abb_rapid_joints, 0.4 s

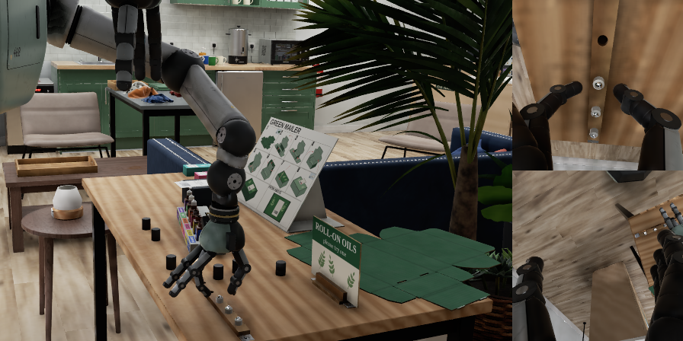R joints 165 55 -134 131 -84 42 63, 366 -305 498, 0 0 -100, 0 100 0, 126, tips 0 -75 145, 23 74 147, 0 74 147, -23 74 147. L joints 70 13 -103 77 -68 -13 -6, 488 42 41, -4 -1 -100, 94 35 -4, 35, tips 0 28 145, 23 -103 129, 0 -26 146, -23 -103 129. Torso joints 851. Base. Camera 487 -1164 566, 5 97 -22, 100 -5 3
T_ROB_R: MoveAbsJ [164.7,54.9,-133.8,131.3,-84.2,42.1,62.6], vmax, fine, tool0;
T_ROB_R: g_MoveTo 126.1;
T_ROB_R: Set_thumb [0.0,-75.3,145.1];
T_ROB_R: Set_index [23.0,73.7,146.7];
T_ROB_R: Set_middle [0.0,73.7,146.7];
T_ROB_R: Set_ring [-23.0,73.7,146.7];
T_ROB_L: MoveAbsJ [69.8,13.1,-103.3,76.8,-68.3,-13.2,-6.4], vmax, fine, tool0;
T_ROB_L: g_MoveTo 35.4;
T_ROB_L: Set_thumb [0.0,27.6,144.6];
T_ROB_L: Set_index [23.0,-102.5,129.1];
T_ROB_L: Set_middle [0.0,-25.5,146.1];
T_ROB_L: Set_ring [-23.0,-102.7,128.8];
Set_torso [850.5];
Set_base [0.0,0.0,0.0];

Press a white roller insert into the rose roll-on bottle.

T_ROB_R: Set_index [23.0,73.6,146.8];
T_ROB_R: Set_middle [0.0,73.6,146.8];
T_ROB_R: Set_ring [-23.0,73.6,146.8];
T_ROB_L: MoveAbsJ [68.6,12.4,-104.0,74.5,-66.7,-13.4,-7.9], vmax, fine, tool0;
T_ROB_L: g_MoveTo 24.2;
T_ROB_L: Set_thumb [0.0,21.5,144.6];
T_ROB_L: Set_index [23.0,-102.2,129.1];
T_ROB_L: Set_middle [0.0,-19.4,146.1];
T_ROB_L: Set_ring [-23.0,-102.7,128.7];
Set_base [0.1,0.1,0.0];
